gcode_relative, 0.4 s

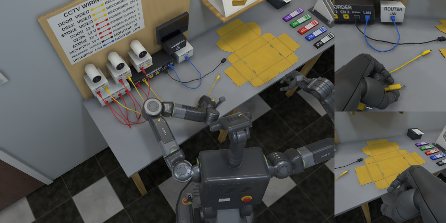R 462 -296 1057, 12 46 -88, 97 -25 0, 14, tips 15 26 125, 15 67 125, 6 43 74, -10 40 66, -21 39 60. L 531 15 813, 41 -49 -76, -77 -64 0, 6, tips 16 -31 124, 16 -61 125, 6 -44 74, -10 -40 66, -21 -39 59. Base. Camera -243 272 2246, 45 0 -89, -6 -100 -3

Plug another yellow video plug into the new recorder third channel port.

T2 G91 G1 X0.0 Y0.0 Z0.0 A0.0 B0.0 C0.0 S0.0
T2 M100 (thumb) 0.9 -4.7 -1.3
T2 M100 (index) 0.3 5.7 -1.4
T2 M100 (middle) 0.0 0.0 -0.7
T2 M100 (ring) -0.7 0.1 -0.3
T2 M100 (little) -0.4 0.0 -0.4
